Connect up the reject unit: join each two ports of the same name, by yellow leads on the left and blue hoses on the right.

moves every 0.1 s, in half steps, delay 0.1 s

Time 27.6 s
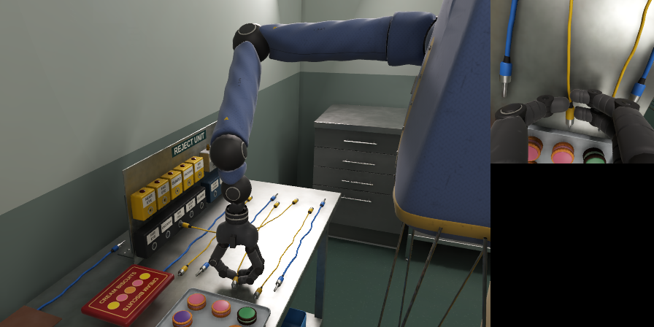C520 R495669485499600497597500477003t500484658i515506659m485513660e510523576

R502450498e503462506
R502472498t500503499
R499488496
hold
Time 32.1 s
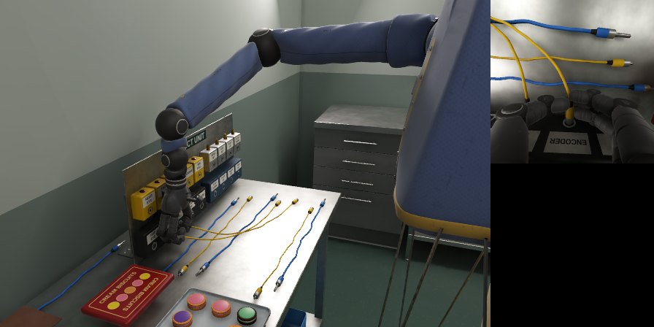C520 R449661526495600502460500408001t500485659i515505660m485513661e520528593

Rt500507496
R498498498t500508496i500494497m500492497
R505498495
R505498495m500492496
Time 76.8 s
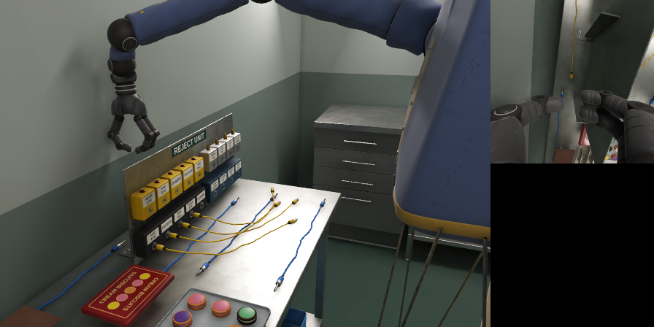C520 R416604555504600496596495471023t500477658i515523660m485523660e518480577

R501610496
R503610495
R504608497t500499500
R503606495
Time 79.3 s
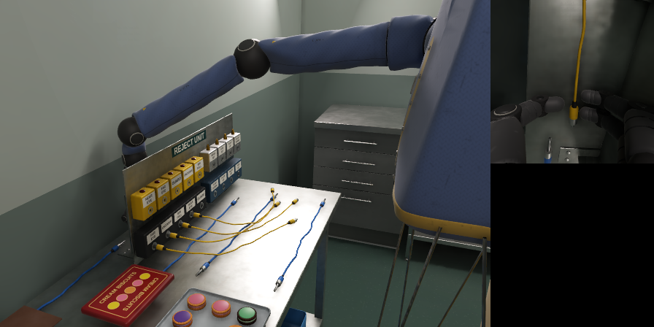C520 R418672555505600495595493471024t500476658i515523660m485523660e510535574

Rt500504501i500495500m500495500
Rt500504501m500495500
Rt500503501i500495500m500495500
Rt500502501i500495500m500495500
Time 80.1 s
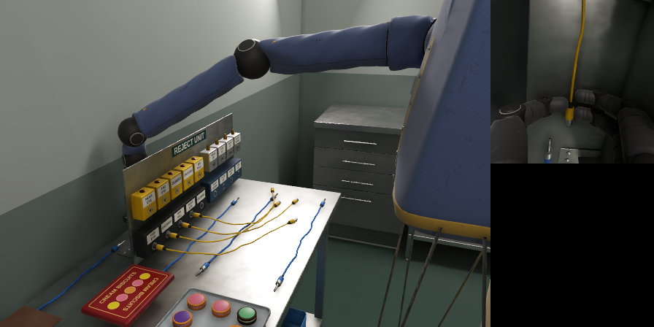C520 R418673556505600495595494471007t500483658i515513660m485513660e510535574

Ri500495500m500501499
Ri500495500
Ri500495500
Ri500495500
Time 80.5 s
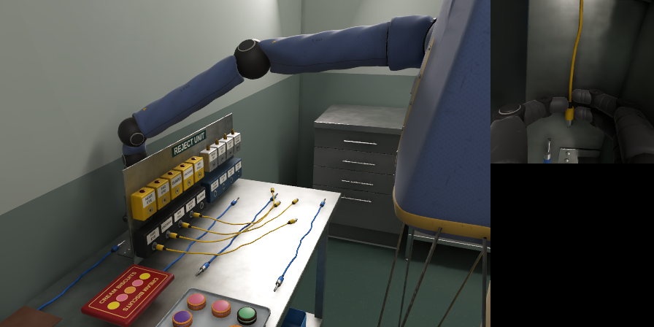C520 R418673556505600495595493471005t500483657i515507660m485514660e510535574

Rt500502500i500500499m500498499
Rt500504500i500499499m500497499
Rt500505499i500498498m500495498
R504498497
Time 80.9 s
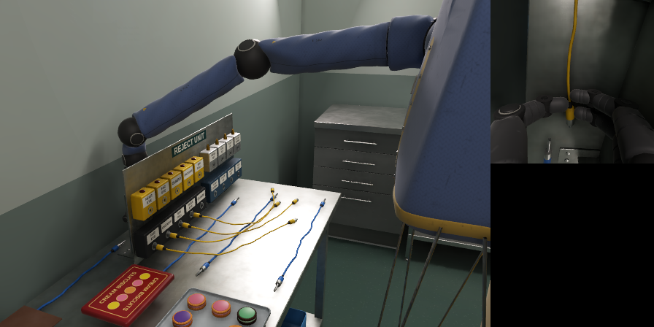C520 R418673556505600495595493471004t500483657i515506660m485513660e510535574

R504490497t500504499
R504476497
R502452498i500496498
R502436498t500504498
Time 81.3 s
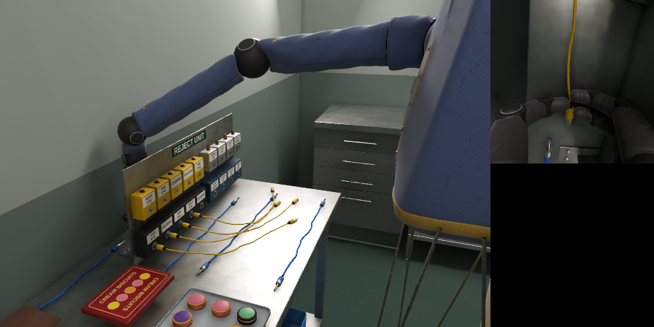C520 R418671556506600495595493471002t500484658i515506660m485513660e510534575

R502436498
R502452498
R501472496
hold
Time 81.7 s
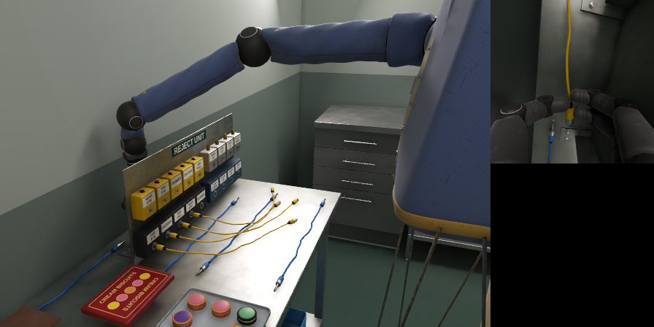C520 R418659556505600495595494471002t500484658i515505660m485513660e511526578

R502498498
hold
hold
R502470498t500505498i500496498m500495498
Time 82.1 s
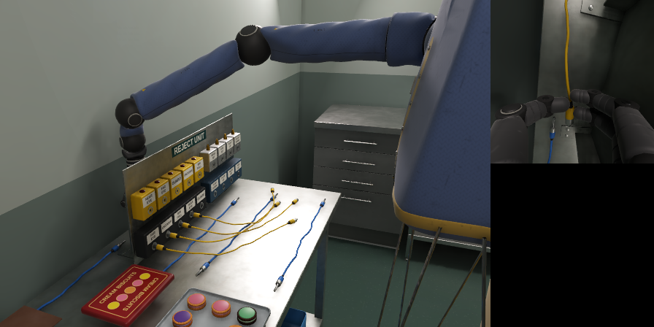C520 R418658556506600495595493471002t500484658i515505660m485513660e511525578

R502440498t500506497i500495497m500494497
R500404498502500502500t500507497
R502382498i500494497
R502364498502500502500e509420507
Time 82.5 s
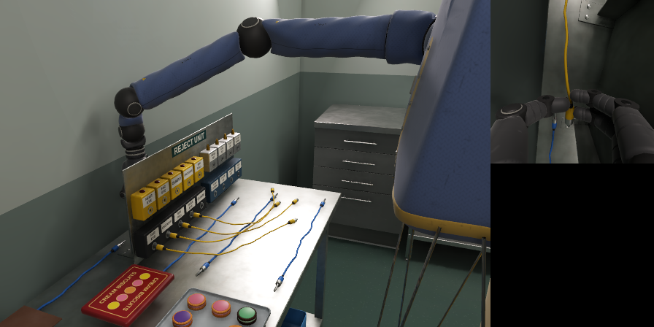C520 R418647556505600496595494471001t500485658i515505660m485512660e513517581

R500362498m500493497e510416501
R500360498e509416493
R499358496502500500500e511422492
R501360496e513426490
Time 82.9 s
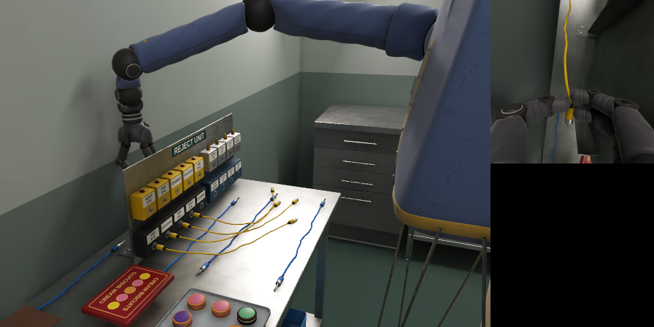C520 R418618556503600497596496471001t500485658i515505660m485512660e517498584

R502362498502500502500t500507497e512428488
R502360498503500508500e527424502
R505362503504500516500e539424518
R516376524504500516500
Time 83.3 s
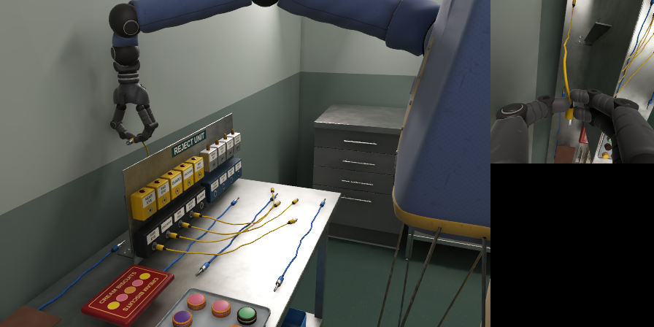C520 R418588556499600499596500471001t500485658i515505660m485512660e522480585

R526392551504500516500t500505498i500495498m500495498e557438542
R534418582506500511500t500503499i500497499m500496499e567434545
R541438599505500509500e568448549
R538440589505502507500e563464545
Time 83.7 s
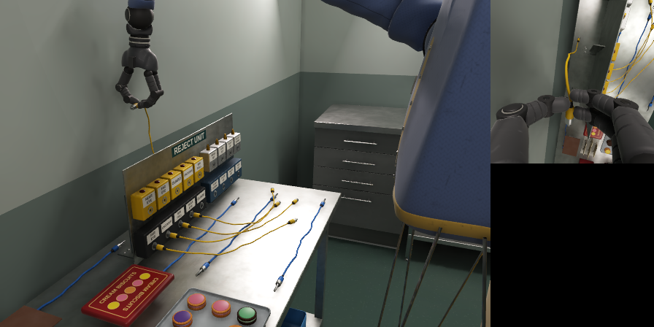C520 R422565567488599503595512471001t500485659i515505661m485512660e537463595

R530430568505502507500e556468534
R517410532506500511500t500504498i500496498m500495498e545462518
R507398507506500511500e537460505
R503428493503500508500e518474497
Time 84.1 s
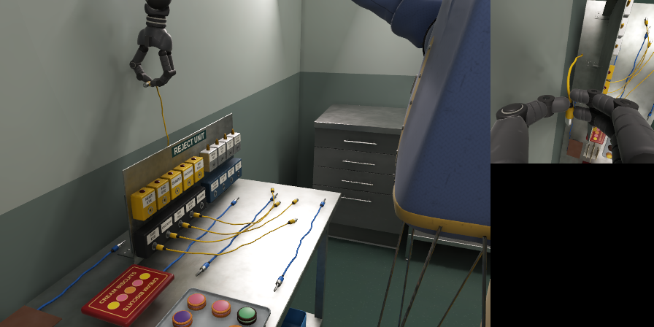C520 R428551583481598506594520471001t500485659i515505661m485512661e551454603

hold
hold
Rt500505497i500495497
Rt500506497m500494497
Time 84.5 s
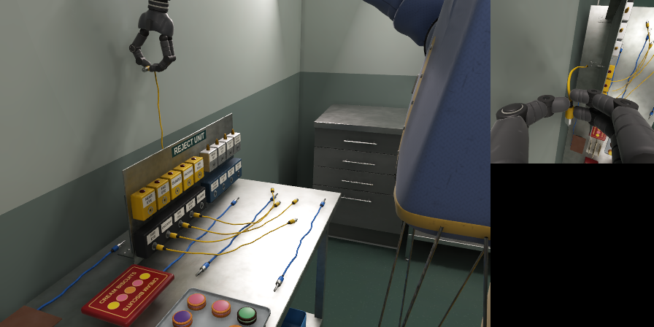C520 R429542582477597507593524471001t500485659i515505661m485512661e554450603

Rt500507497i500494497
R505494493t500507496i500494496m500493496
R505494493t500508496i500493496m500492496
hold
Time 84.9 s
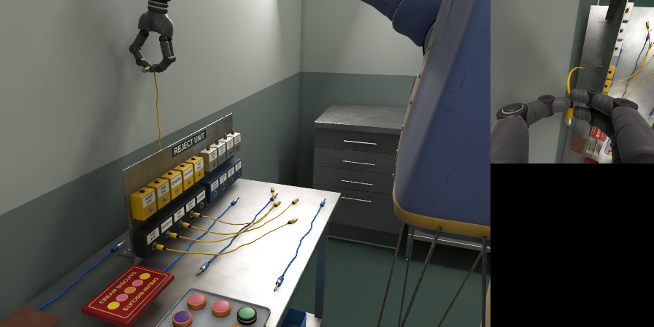C520 R429542583477597507593524471001t500485659i515505661m485512661e554450603

hold
hold
hold
hold
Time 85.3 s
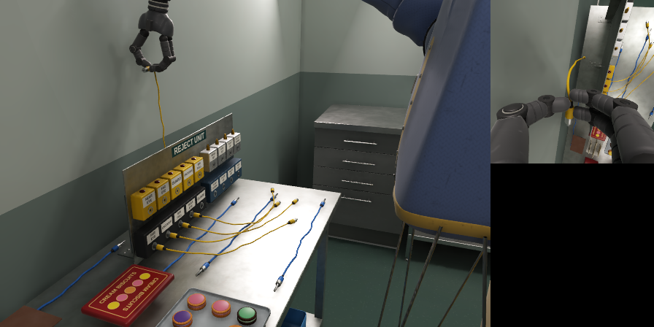C520 R429542582477597507593524471000t500485659i515505661m485512660e554450603

hold
R501448496503500504500
R501402496e513458476
R503378493503500504500e517430453
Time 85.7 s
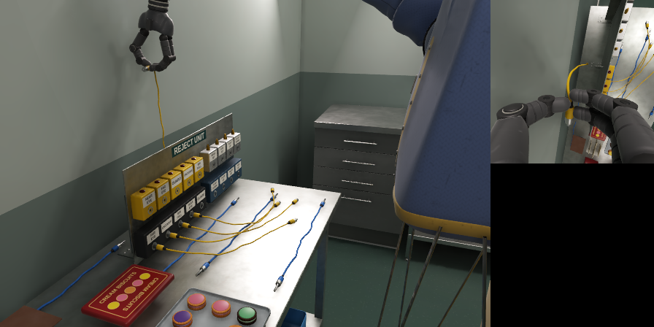C520 R429539583477597508593525471000t500485659i515505661m485512660e555448603

R503378493e512432446
R501378494t500507496i500494496m500493497e504446447
R499384496t500505498i500496497m500495498e501446441
R501388494500502498500t500504498e502440431
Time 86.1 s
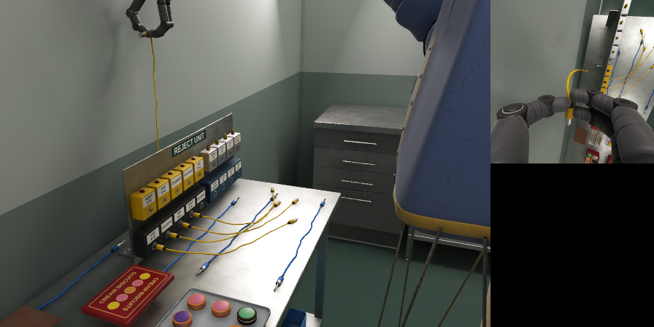C520 R429513582475596508592527472000t500485659i515505661m485512660e559434593

R506382485498504500500t500505497e502444431
R510382474498508500500t500506497i500495497m500494497e505444424
R515386465498512500500t500507496i500494496e505448422
R520404455496516503500i500493496m500493496e505456437
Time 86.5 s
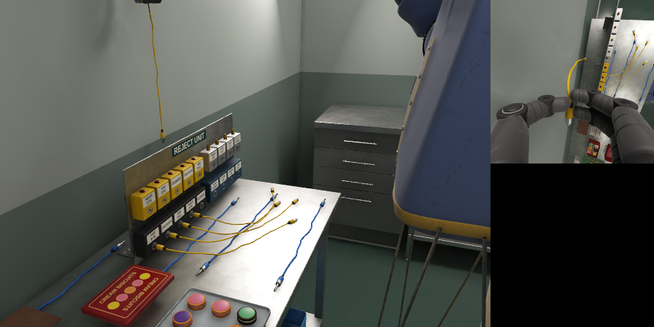C520 R430489580475597507591526468001t500485659i515505661m485512661e562420578

R522432446494520503500t500508495m500492496e511466450
R526464442494524501500e514478474
R528488433492528501500e516488496
R533502424490532501500t500508496e524486500
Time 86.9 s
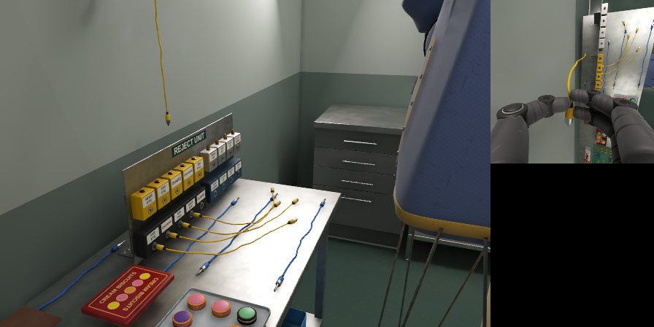C520 R434473569475596507585526454000t500485659i515505661m485512661e566411568

R540504413488534502500e527488504
R548504402486538502500e521498517
R550510400484542502500e520496515
R552518401484544502500e522494509
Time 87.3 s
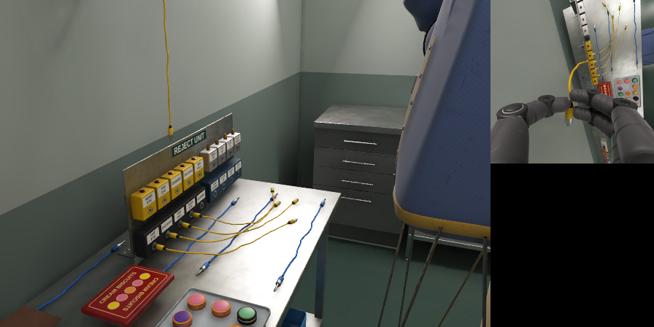C520 R442475552474596506570523432000t500485659i515505661m485512661e573408569

R552526401484544500500e510502515
R554534403483544496500e505502509
R553542407483546494500e503500504
R553550409485546492500e491510509
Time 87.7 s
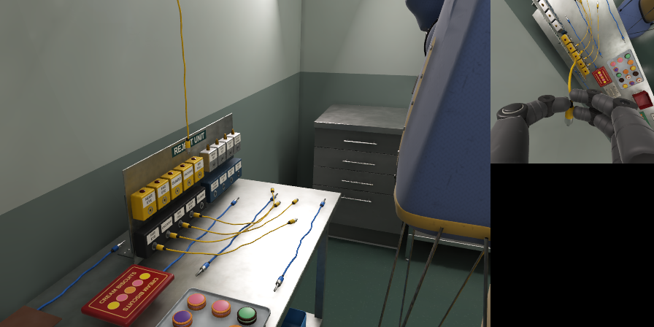C520 R453480531475597504543515411000t500485659i515505661m485512661e577407571

R556554411485546492500e479522519
R556560417487544492500e472528526
R555564421487544492500e469530525
R554564427489542492500
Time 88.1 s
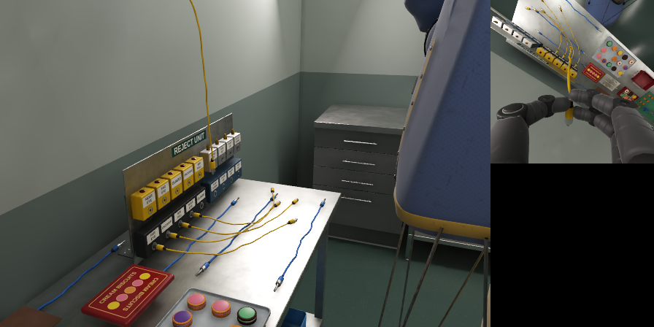C520 R465492513480598501511504401000t500485659i515505661m485512661e575409573

R551562432491538493500
R545558439491534493500
R541554447493528493500
R536566454493524495500e466532513
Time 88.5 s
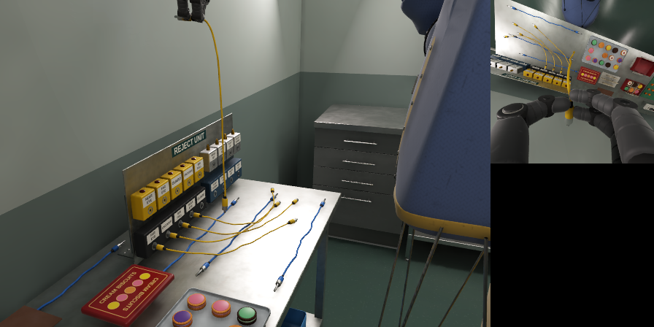C520 R475506499484599500482497402000t500485659i515505661m485512661e568415576

R530586459495522497500e460540516
R526606468495518497500e448550518
R522624472497514496500e440560519
R515622482499510496500e440560515
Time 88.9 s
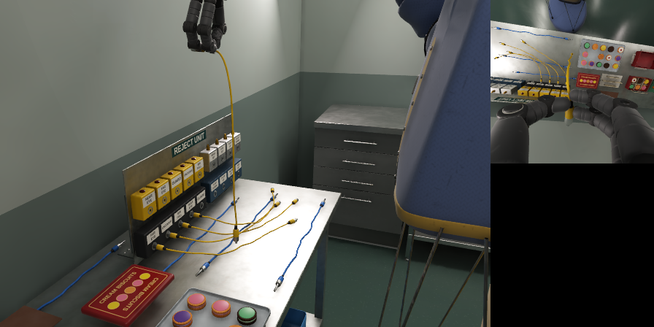C520 R482525491487599499466495406000t500485659i515505661m485512661e559422578

R512618486499506496500e441562509
R507612491499502496500e444560506
R504608499501500496500e448560506
R502596528501500496500e465558523
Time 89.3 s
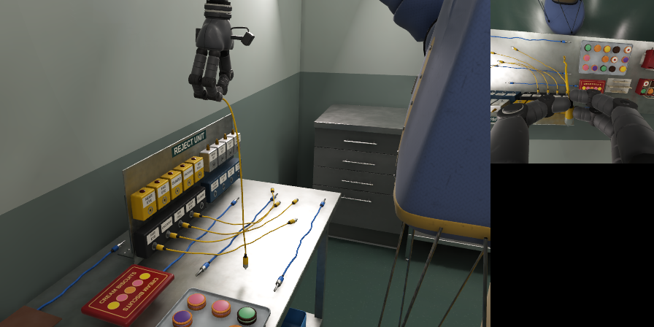C520 R484551489490600500461496408000t500485659i515505661m485512661e546435579

R505588558501500496500e484556545
R504574580501500496500e505548560
R505564590e510556569
R504564594502500498500e513566577
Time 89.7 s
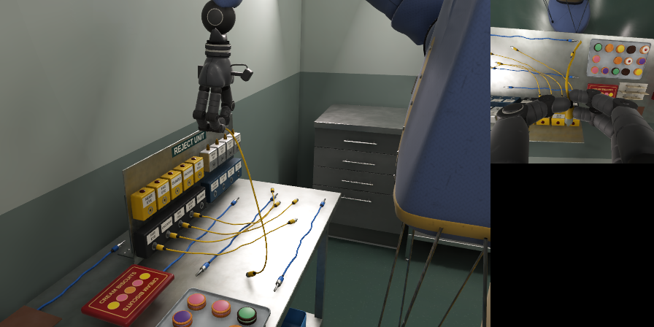C520 R484571500494600501461498408000t500485659i515505661m485512661e542446586

R502572597502500498500t500507496i500494496m500493497e517566572
R502580597502500498500t500506497i500495497m500494497e517562562
R502584595502500498500e519558560
R503586590502500500500t500507496i500494496m500493497
